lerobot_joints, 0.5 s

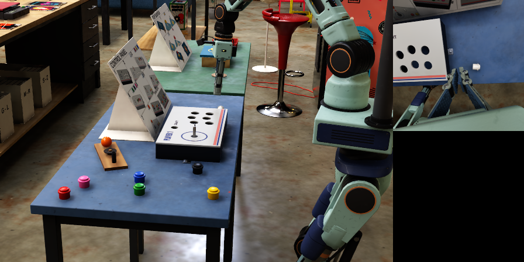R joints 29 35 2 97 7 47 -55, 503 -214 972, 6 9 -99, 39 -92 -6, 6. Torso joints 409. Base. Camera -77 1731 1579, 30 -89 -36, -94 -33 2
{"j1.pos": 28.9, "j2.pos": 34.8, "j3.pos": 1.8, "j4.pos": 97.4, "j5.pos": 6.8, "j6.pos": 47.5, "j7.pos": -55.0, "grip.pos": 4, "t1.pos": 409.2, "forward.pos": 0.0, "left.pos": 0.0, "turn_left.pos": 0.0}

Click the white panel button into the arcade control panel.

{"j1.pos": 44.5, "j2.pos": 41.9, "j3.pos": 11.4, "j4.pos": 87.1, "j5.pos": 10.5, "j6.pos": 56.2, "j7.pos": -84.3, "grip.pos": 14, "t1.pos": 409.1, "forward.pos": -0.2, "left.pos": 0.2, "turn_left.pos": 0.0}
